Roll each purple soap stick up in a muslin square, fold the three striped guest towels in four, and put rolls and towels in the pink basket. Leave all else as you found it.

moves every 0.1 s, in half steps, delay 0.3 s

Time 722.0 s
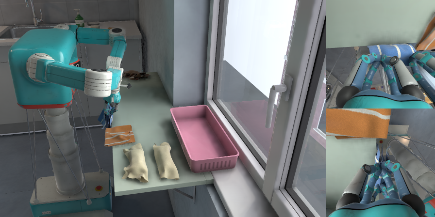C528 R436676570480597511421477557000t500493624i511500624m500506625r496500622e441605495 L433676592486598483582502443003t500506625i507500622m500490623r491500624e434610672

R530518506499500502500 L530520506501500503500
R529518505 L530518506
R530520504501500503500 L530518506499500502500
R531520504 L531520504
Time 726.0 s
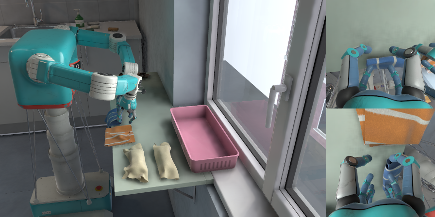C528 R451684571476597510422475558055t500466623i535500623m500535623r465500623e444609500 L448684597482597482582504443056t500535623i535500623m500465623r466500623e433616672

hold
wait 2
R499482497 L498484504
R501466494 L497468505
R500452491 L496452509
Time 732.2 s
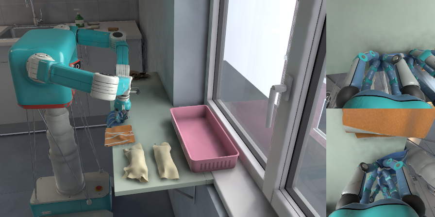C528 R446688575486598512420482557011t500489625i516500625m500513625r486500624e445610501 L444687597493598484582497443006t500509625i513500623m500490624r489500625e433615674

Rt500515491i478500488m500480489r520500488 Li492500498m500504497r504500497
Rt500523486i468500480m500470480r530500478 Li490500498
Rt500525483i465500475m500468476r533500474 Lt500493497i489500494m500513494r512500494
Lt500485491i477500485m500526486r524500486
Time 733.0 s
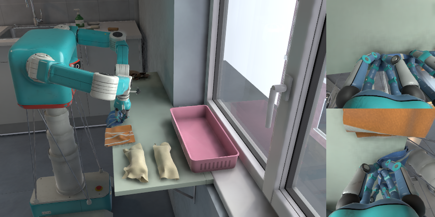C528 R446688576487598512420482557004t500492624i512500624m500509623r489500624e445610501 L444687597493598484582497443001t500508624i507500623m500494626r491500625e433615674

hold
Lt500478484m500534471
R498502499
Li473500478
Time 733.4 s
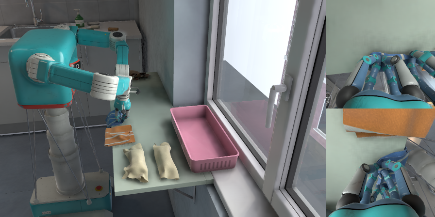C528 R446688576486598512420482557004t500492624i512500624m500509623r489500624e445610501 L444687597493598484582497443000t500506623i504500621m500497626r495500623e433615674

Lr532500473
R500498500 L500496500
R501492498499500502500 L502490501501500503500
R503486499i468500475 L504484500
R504482500499500502500t500524483 L504480500499500502500
R506482501500500504500 L504480500498500504500
R510484503500500504500 L508484502498500504500
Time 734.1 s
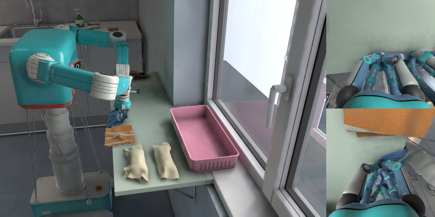C528 R446687575486598512420481557003t500492624i512500624m500509622r489500624e445610501 L444686598491598484582498443000t500506623i505500621m500496626r495500624e433614674

R513488502 L513490502500500504500
R514492503499500502500 L514492503
R516496504499500502500 L514494503499500502500
R516498504499500502500 L517498502499500502500
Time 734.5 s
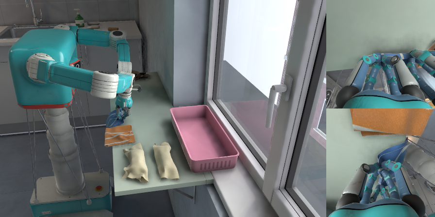C528 R448684576483598512421480557003t500492624i512500624m500509622r489500623e445609502 L446683598489598483582499443000t500506623i505500621m500496626r495500624e433614674

R518500504501500503500 L519500503499500502500
R518500504501500503500 L517500502499500502500t500480486i476500481m500530472r529500476
R516502504499500502500 L516502504t500486491i484500489m500521482r521500485
R514504503 L514504503t500493496i494500496m500511491r511500493
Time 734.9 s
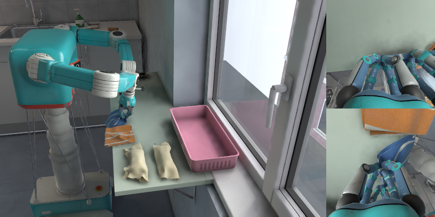C528 R452684577481598511421478557003t500492624i512500624m500509622r489500623e446609504 L450682598487598483582501443000t500506623i505500621m500496626r495500624e433614674

R514506503 L514506503500500500500t500497498i499500499m500506495r505500496
R513508502 L514508503t500497498i500500499
R511508501 L511508501m500507495
R506506501 L506506501
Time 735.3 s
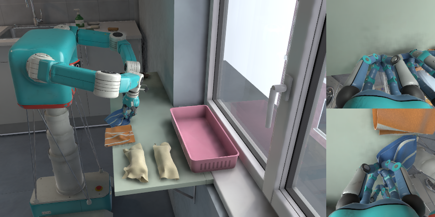C528 R456685577480597511421477557003t500492624i512500624m500509622r489500623e447610506 L454684599486598483582502443000t500507624i505500621m500494625r494500624e433616673

Lr506500497
L500498500
hold
hold
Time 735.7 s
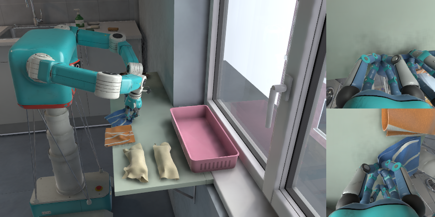C528 R458687578480597511421477558003t500492624i512500624m500509622r489500623e447611506 L456686599486598483582502443002t500508624i506500621m500493624r493500623e433617672

L499484502i499500499m500507496r505500497
L500468504t500501498i503500500m500502497r500500498
L500452509t500510500i512500502m500490499r489500500
L499444515t500516500i519500502m500482499r482500500
L499446524t500515501i518500502m500482500r482500501
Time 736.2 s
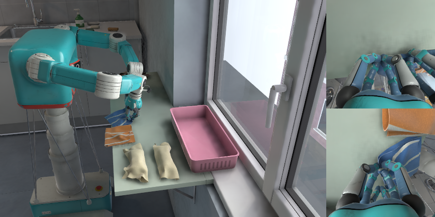C528 R458687578480597511421478558003t500492624i512500624m500509622r489500623e447611506 L456683600486598483582502443002t500508623i507500620m500493624r493500623e433615673

L500450531t500509500i511500501
L499450538m500494500r494500500
L498454539i501500500r499500500
L497464532
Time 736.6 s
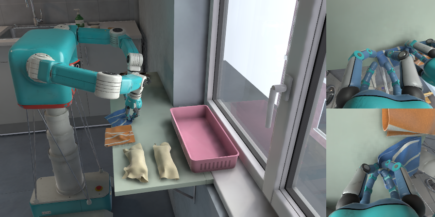C528 R458687578480597511421478558003t500492624i512500624m500509622r489500623e447611506 L456671605486598483582501443034t500524624i524500623m500477623r476500623e434608679

L496474521m500501500
L497486510i499500500r501500500
hold
hold
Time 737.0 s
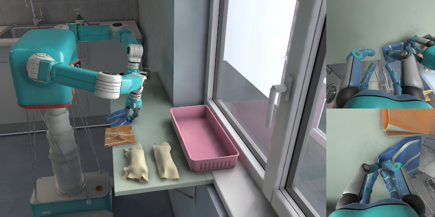C528 R458687578480597511421478558003t500492624i512500624m500509622r489500623e447611506 L456663612486598483582501443037t500525623i525500623m500475623r475500623e433604686

R500498500500504500500 Lt500499500m500501500r501500500
R500498500500508500500
R497498501500512500500
R497496501500516500500
R497496501500516500500
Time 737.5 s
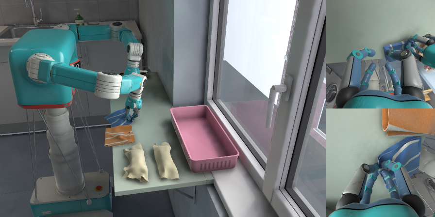C528 R459687578480597511423477559003t500492624i512500624m500509622r489500623e447611506 L456663612486598483582502443035t500524623i524500623m500476623r476500623e433604686

R497498501500516500500
R497498501500518500500
R497496501500518500500
R496498500500516500500
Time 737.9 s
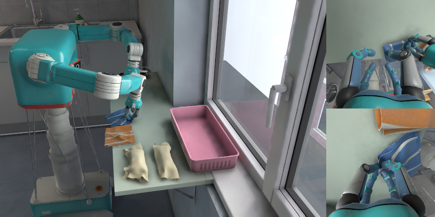C528 R458687578481597513430477568003t500493624i511500624m500509622r489500624e446611505 L456663612486598483582502443034t500524623i524500623m500476623r476500623e433604686

R493498501500516500500e499492497
R493498501501516498500
R493498501500516500500
R491498500500518500500
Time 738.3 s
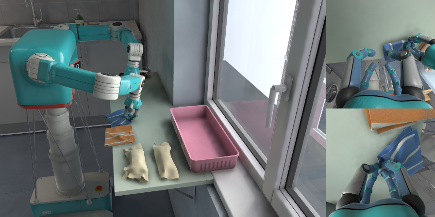C528 R458687578483597516439477576003t500493624i511500623m500509622r489500624e446611504 L456663612486598483582502443034t500524623i524500623m500476623r476500623e433604686

R491498500500516500500
R491500500500512500500
R496500500500510500500
hold
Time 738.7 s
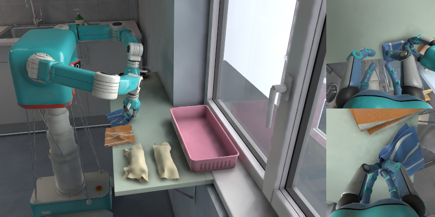C528 R456686578485597518450477583003t500493624i511500623m500509622r489500624e445610503 L456663612486598483582502443034t500524623i524500623m500476623r476500623e433604686

R497498501
hold
hold
R498498499
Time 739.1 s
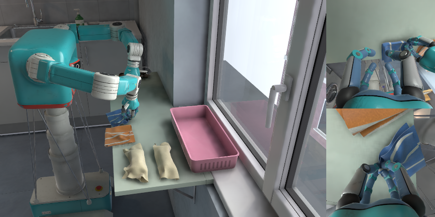C528 R456687578486597519455477586003t500493624i511500623m500509622r489500624e445610502 L456663612486598483582502443034t500524623i524500623m500476623r476500623e433604686

Ri469500476m500470477
Rt500514489i478500484m500479485r522500484
R500496500t500497497i497500495m500499496r503500495
Rt500485499i512500499m500514500r488500499
R502494501t500483500i514500500m500517501r485500500
R502492501t500483501i516500501m500518502r484500501
R502492501t500493501i508500501m500509502r492500501
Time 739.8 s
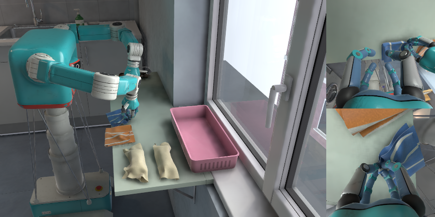C528 R456687578486597519455477586005t500491623i512500623m500509622r489500623e445610502 L456663612486598483582502443034t500524623i524500623m500476623r476500623e433604686

R500492500m500502501r498500501
R500494500t500502500i498500500m500498500r502500500
R500494500t500507498i490500497m500489497r510500497
R502494501t500513495i482500493m500483493r518500493
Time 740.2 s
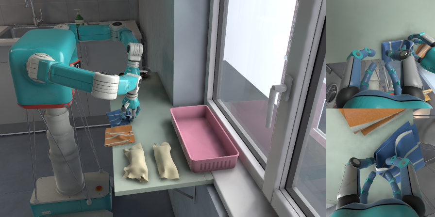C528 R456686579486597519455477586039t500474623i526500623m500526623r474500623e445610502 L456663612486598483582502443034t500524623i524500623m500476623r476500623e433604686

R500494500t500510496i485500494m500486494r515500494
Rt500505499i494500498m500494498r506500498
R498496499t500499502i500500502m500500501r498500502
R500496500t500497502i502500502m500501501r495500503
